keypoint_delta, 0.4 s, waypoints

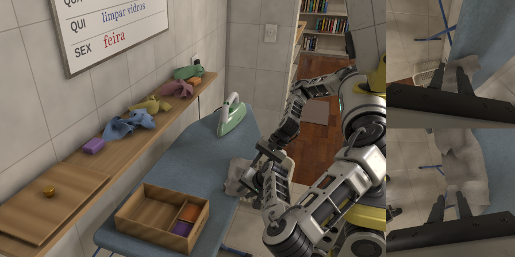R 229 760 994, -55 83 -12, -81 -48 34, 26. L 165 759 860, -32 80 51, -78 -53 33, 26. Base. Camera 1653, -1 50 87, 100 2 0

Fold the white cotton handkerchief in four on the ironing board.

R500500500494497502506504497 L500500500506504497494496502
